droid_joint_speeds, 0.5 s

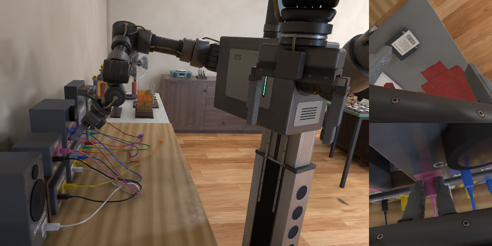R joints 103 30 -123 107 -66 -39 7, 630 -300 184, 63 -24 -74, -36 -93 0, 17. L joints 152 50 -133 117 -83 37 165, 414 397 414, -1 0 -100, -34 94 0, 110. Torso joints 781. Base. Camera 767 669 534, -49 -82 -29, -86 50 6

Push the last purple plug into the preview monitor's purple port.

[0.00, 0.00, 0.00, 0.02, -0.01, -0.01, 0.02, 0.75, 0.00, -0.01, 0.00, 0.00, 0.00, 0.00, 0.00, 0.00, 0.000, -0.001, 0.000, 0.000]
